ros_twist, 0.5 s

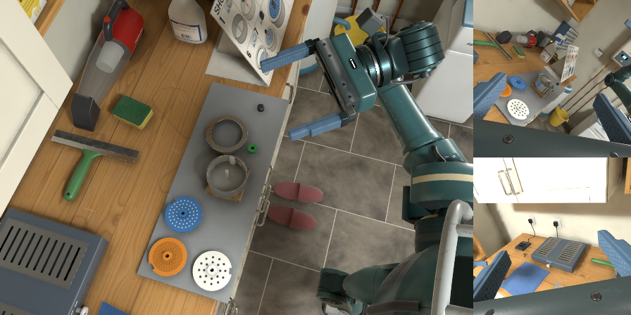R 373 -236 516, 87 47 -13, 48 -88 3, 110. L 430 201 298, 35 -94 -7, -84 -34 42, 110. Base. Camera 355 106 1064, 11 -39 -91, -98 -19 -4

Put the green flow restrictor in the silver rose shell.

right_twist: {linear: {x: 0.025, y: -0.002, z: -0.031}, angular: {x: 0.01, y: 0.10, z: -0.07}}
right_gripper: {position: 0.110}
left_twist: {linear: {x: 0.000, y: 0.000, z: 0.000}, angular: {x: 0.00, y: 0.00, z: 0.00}}
left_gripper: {position: 0.110}
cmd_vel: {linear: {x: 0.001, y: 0.000}, angular: {z: 0.000}}
